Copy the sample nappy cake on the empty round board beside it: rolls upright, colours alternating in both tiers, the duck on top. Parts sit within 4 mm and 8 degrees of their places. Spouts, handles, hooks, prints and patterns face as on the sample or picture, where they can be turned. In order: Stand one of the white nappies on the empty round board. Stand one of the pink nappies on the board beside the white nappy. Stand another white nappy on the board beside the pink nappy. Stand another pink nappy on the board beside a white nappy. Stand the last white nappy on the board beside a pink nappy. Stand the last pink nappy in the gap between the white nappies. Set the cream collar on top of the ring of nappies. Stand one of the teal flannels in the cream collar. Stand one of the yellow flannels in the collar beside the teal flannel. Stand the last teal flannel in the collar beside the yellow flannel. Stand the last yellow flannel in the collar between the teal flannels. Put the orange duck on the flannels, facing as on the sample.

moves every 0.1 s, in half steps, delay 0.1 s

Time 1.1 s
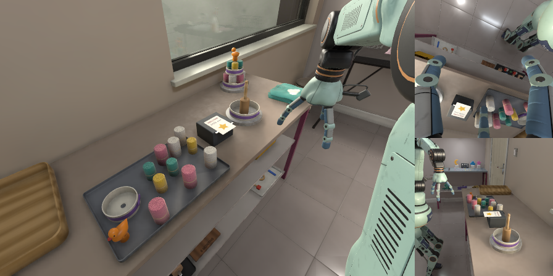C540 R570584362500600501420500439142t500418647i571541647m429541647e546505281

hold
R500494500
R500478502e500478500
R498460502502500500500e502456500
R497454505e502444500
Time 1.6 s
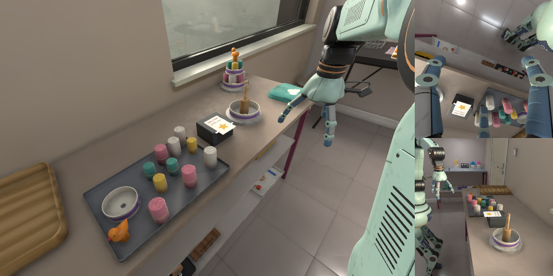C540 R570579362499600502420501439142t500418647i571541647m429541647e546500281

R497462503e503448503
R500476498498500500500e503460503
R503492495
hold
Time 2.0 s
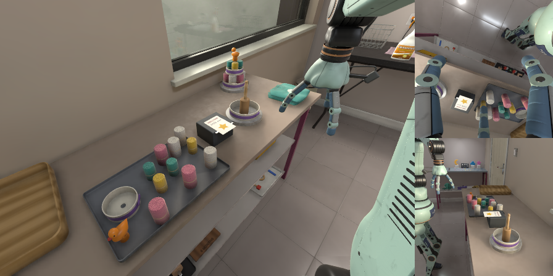C540 R570573362500600501420500439142t500418647i571541647m429541647e547492281

hold
R502496498
hold
hold
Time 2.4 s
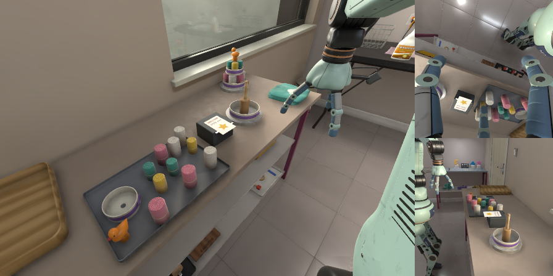C540 R570574362500600501420500439142t500418647i571541647m429541647e547492281

B501498500
B502495501
B503491502
B504487503
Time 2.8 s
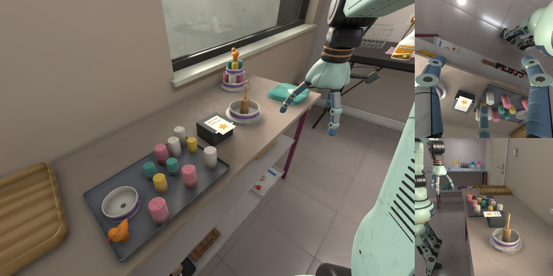C540 R571574363500600501421501439142t500418647i571541647m429541647e548492283

B506484504
B507481504
B508477505
B509474506
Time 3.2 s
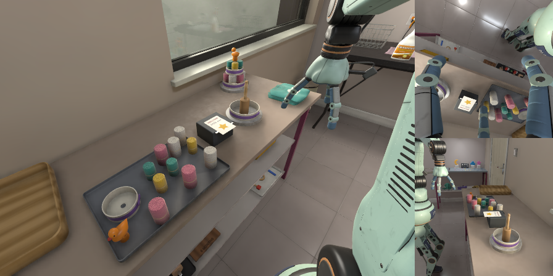C540 R574573371500600501421501438142t500418647i571541647m429541647e553492290

B510472506
B511470507
B512467507
B513465508
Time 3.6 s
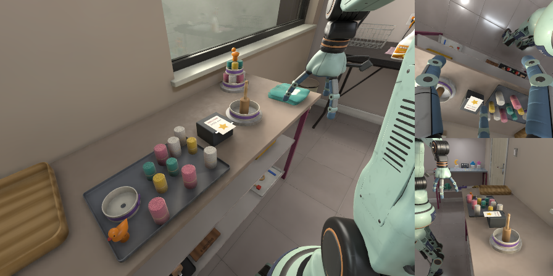C540 R580573384500600501423501437142t500418647i571541647m429541647e560492302

B513464508
B513463508
B513462508
B513463508
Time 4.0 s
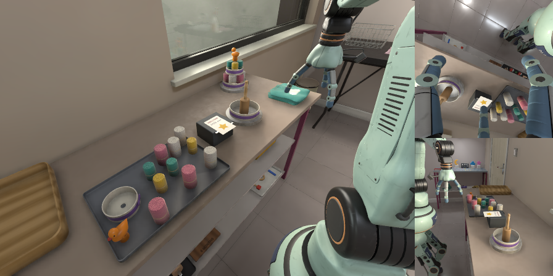C540 R586574399500600501424501435142t500418647i571541647m429541647e568492317

B514462509
B514463509
B513463508
B513464507
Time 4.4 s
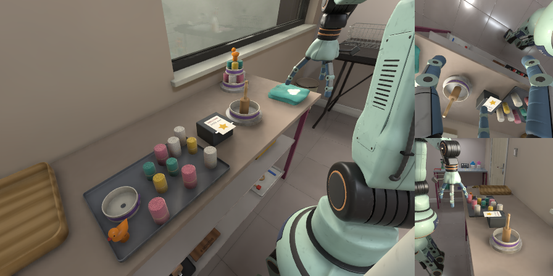C540 R592574415500600501426500433142t500418647i571541647m429541647e576492333

B512465507
B512467508
B511469507
B510471506
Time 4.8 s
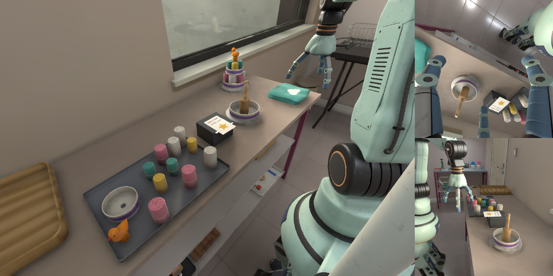C540 R597574430500600501428500431142t500418647i571541647m429541647e582492346

B509474506
B508477505
B507481504
B506484504
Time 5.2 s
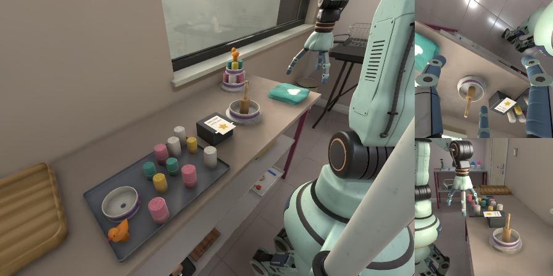C540 R600574440500600501429500430142t500418647i571541647m429541647e587492356

B505487503
B504490502
B502494501
hold
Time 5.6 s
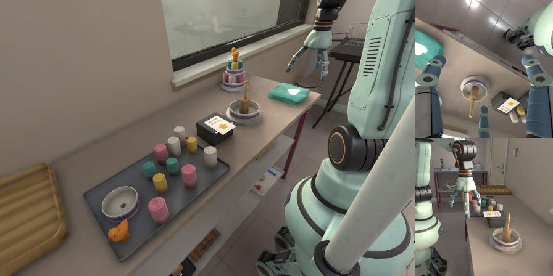C540 R601574444500600501429500429142t500418647i571541647m429541647e589492361

hold
hold
hold
hold
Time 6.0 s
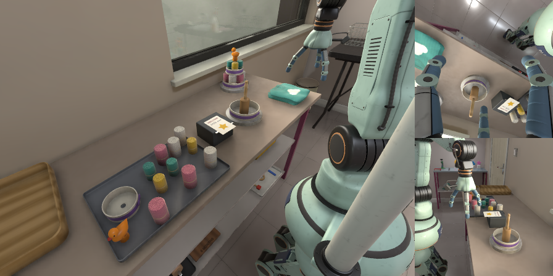C540 R601574444500600501429500430142t500418647i571541647m429541647e589492360

hold
hold
R481504493t500505500i495497500m505497500
R460510488t500512500i490494500m510494500
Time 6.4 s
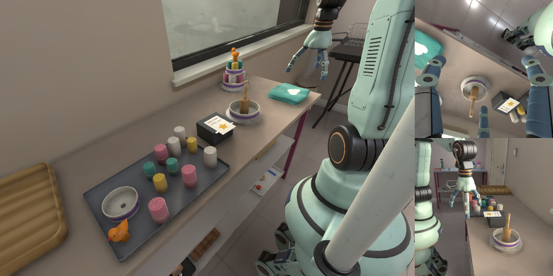C540 R600574443500600501429500430142t500420647i569540647m431540647e589492360

R437516482498500499500t500511500i490494500m510494500
R420522475497500501500t500509499i491495499m509495499
R408524471497500501500t500506500i491495500m509495500
R403526469497502501500t500505500i490495500m510495500
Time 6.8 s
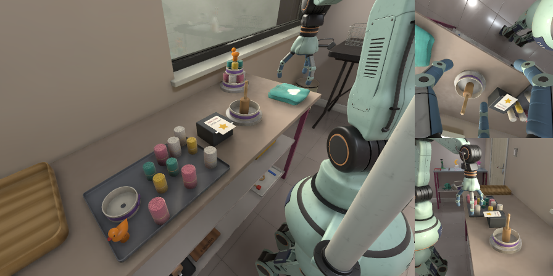C540 R583579438500600500429500430115t500433647i556532647m444532647e586492356

R400526471497502503500t500506500i490494500m510494500
R402526471497500503500t500507500i490494500m510494500
R403526469497500503500t500508500i490494500m510494500
R403526469t500508500i490494500m510494500
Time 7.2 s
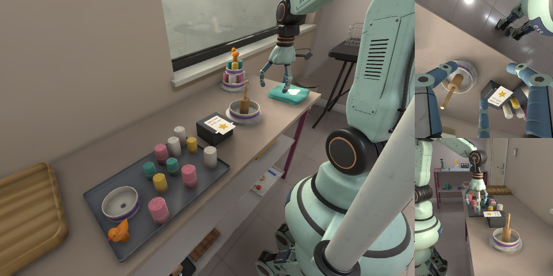C540 R562584431499600497428498430091t500441647i544525647m456525647e582492355

R403526469497502501500t500508500i490494500m510494500
R401526469496502501500t500509500i495497500m505497500
R402526471495500502500t500509500i495497500m505497500
R402528471t500511500
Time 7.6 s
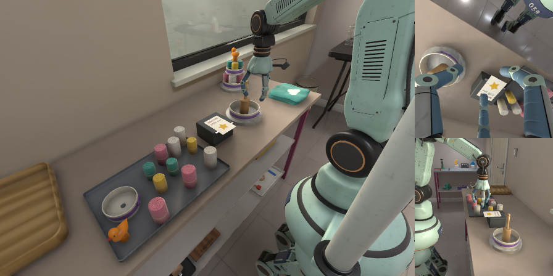C540 R540590424499600495428496431070t500453647i536520647m464520647e577493358

R403528469497500503500t500502500i496498499m504498499
R401526469t500509498i485492496m515492496
R400526471497502503500t500503499i497498499m503498499
R402528471t500512498i490494497m510494497
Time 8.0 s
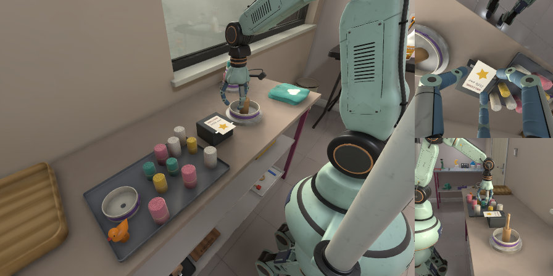C540 R519596418498600493428494431049t500461646i526515645m474515645e568496362

R402528471497500503500t500501501i507504502m493504502
R404528470497500503500
R403528469
R403526469497502501500
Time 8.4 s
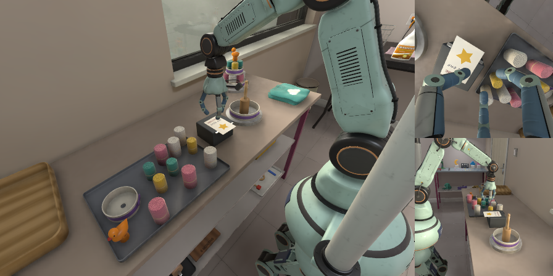C540 R497602411497600491427492432057t500463646i531518647m469518647e557501366

R403526469
R402528471497500503500
R402528471497500503500
R406528471497502503500
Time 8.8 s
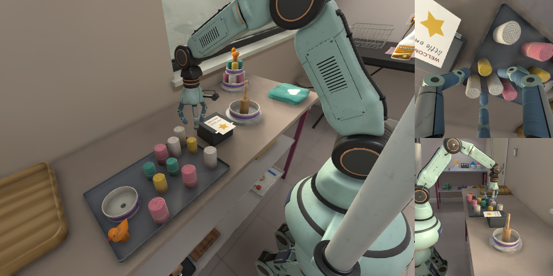C540 R475608404497599489427490432059t500463647i532519647m468519647e543510369

R416524474497502503500
R431520480
R452514485
R472508490499500502500
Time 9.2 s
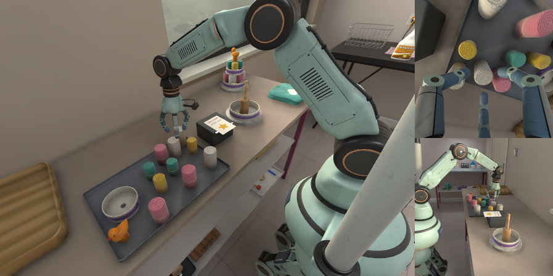C540 R460612399496599487427489433059t500463647i532519647m468519647e533518370

R487504495
hold
hold
hold
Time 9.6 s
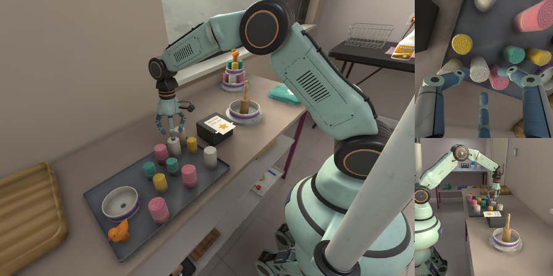C540 R458613399496599487427488433059t500463647i532519647m468519647e532519370

R496516505
R492532510
R495544509
R499546502
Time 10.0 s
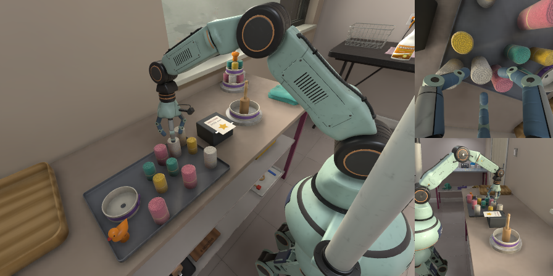C540 R457618400496599487427488433059t500463647i532519647m468519647e529523371

R501538498
R501524498
R500512500
hold
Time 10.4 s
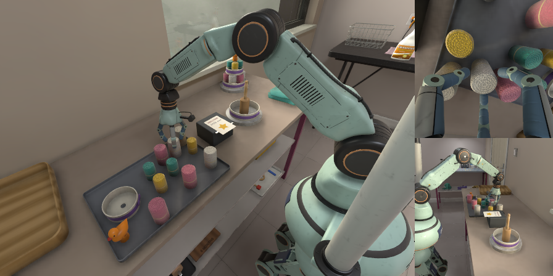C540 R457625400496599487427488433059t500463647i532519647m468519647e528525372

hold
Rt500505500i496497500m504497500
hold
Rt500505500i495497500m505497500
Rt500505500i495498500m505498500
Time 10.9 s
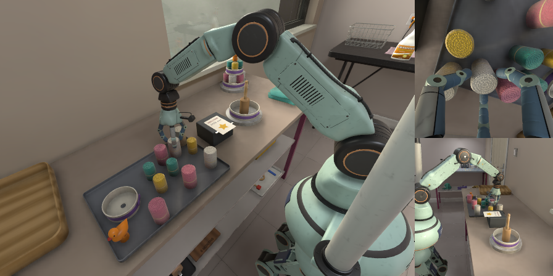C540 R457624400496599487427488433050t500467647i529516647m471516647e528525372

Rt500505500i498499500m501500500
Rt500502499i496498499m504498499
Rt500505498i491495497m509495497
Rt500509497i487492495m514492495
R500498500t500509497i487492495
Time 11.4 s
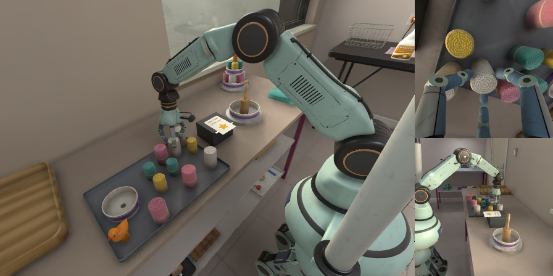C540 R457624400496599487427488433046t500469646i527515646m473516647e528525372

R500488500t500509497i488493495
R500474500
R501454503i488494496
R504432506
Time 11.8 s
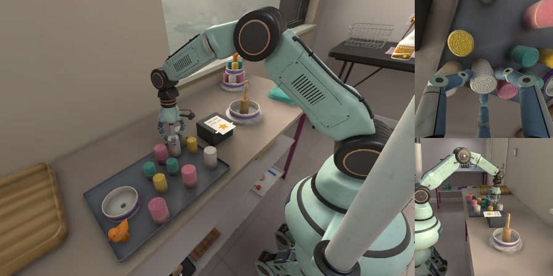C540 R457619400496599487427488433044t500470646i526515646m474515646e529523371

R512412513
R524404521
R535404532
R547414542
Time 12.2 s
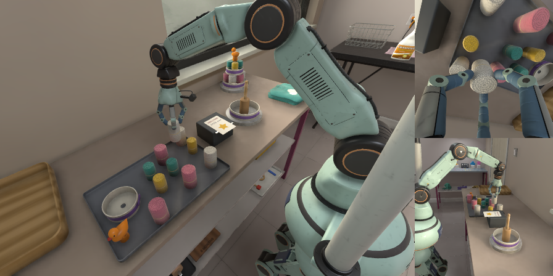C540 R462599405495599487427488433043t500471646i525515646m474514646e537515370

R556424550498502499500
R563436556
R569446563
R575454565501502498500
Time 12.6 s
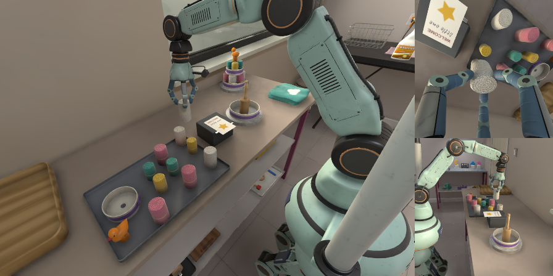C540 R476584417495599486426487434042t500471646i525514646m474514646e546510373

R576462566
R578470568500502500500
R579476571
R581480571i491494496m510494496
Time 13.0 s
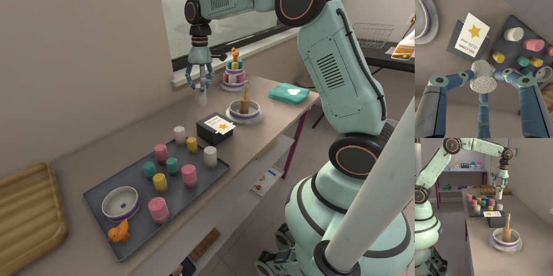C540 R493577432495599487425487435042t500471646i525514646m475514646e554508377

R581484571501502498500
R581488571
R581490569
R581490569500502500500
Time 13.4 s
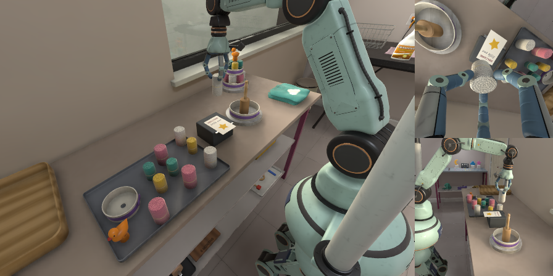C540 R511574447495599487425488436041t500471646i525514645m475513646e560509383

R581488571
R581490571501502498500
R581492569501502498500
R581492569
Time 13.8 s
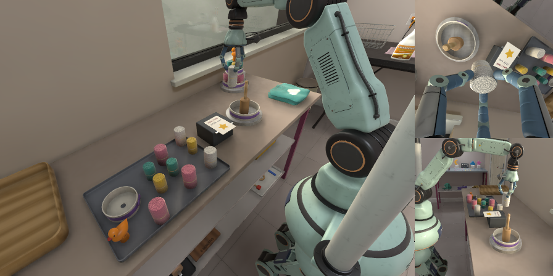C540 R529572463495599487423488437041t500471646i525514645m475513646e566513392

R581490571
R581490569500502500500
R572494560
R558496551
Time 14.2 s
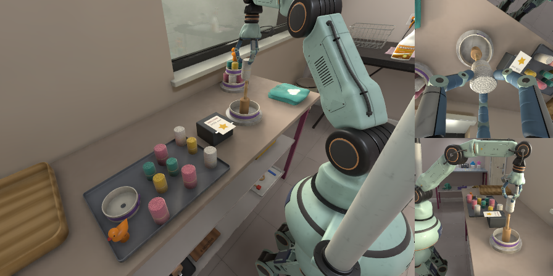C540 R546570478494599486423487438041t500471646i525514645m475513646e571522404

R538496535t500508497i492494497m510496496
R522496521
R509498510
hold
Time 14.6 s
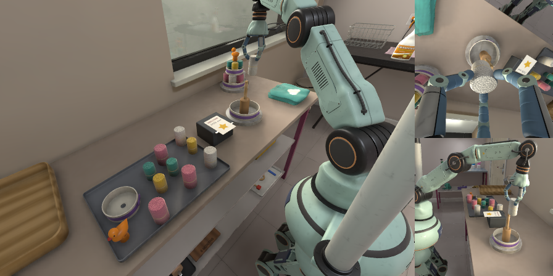C540 R552569483495599487423487438041t500471646i526513646m475514645e574529410

hold
hold
R501516503503502499500i490494497m508495497
R502536507
R501554504
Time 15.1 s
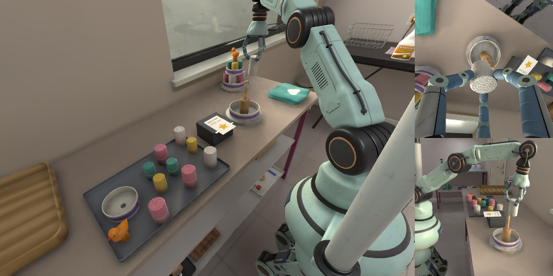C540 R552571484495599488422489438041t500471646i526514646m475514645e574528409

R501566504501500498500
R501572503
R500576500
R500564500503500499500
